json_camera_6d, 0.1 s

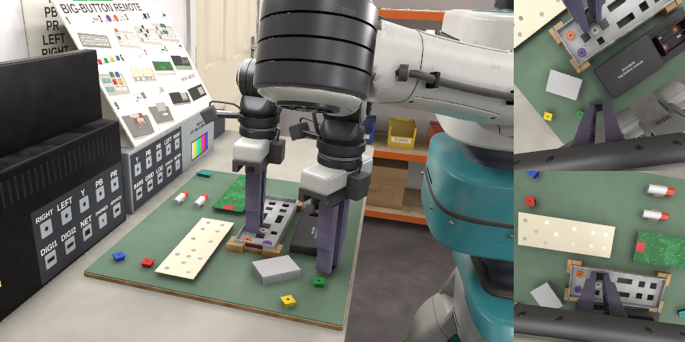R -4 93 827, -4 93 36, 27 -33 90, 14. L 113 143 727, -4 93 35, 66 -24 71, 14. Base. Camera 1267, 3 -93 -36
{"right": {"position": [-0.004, 0.093, 0.827], "rotation": [-0.961, -0.134, 0.243, 0.275, -0.334, 0.901], "gripper": 0.014}, "left": {"position": [0.113, 0.143, 0.727], "rotation": [-0.754, -0.258, 0.604, 0.655, -0.244, 0.715], "gripper": 0.014}, "base": [0.000, 0.000, 0.000]}

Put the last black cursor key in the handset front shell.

{"right": {"position": [-0.004, 0.093, 0.826], "rotation": [-0.961, -0.134, 0.243, 0.275, -0.334, 0.901], "gripper": 0.044}, "left": {"position": [0.114, 0.143, 0.727], "rotation": [-0.754, -0.258, 0.604, 0.656, -0.244, 0.715], "gripper": 0.012}, "base": [0.000, 0.000, 0.000]}
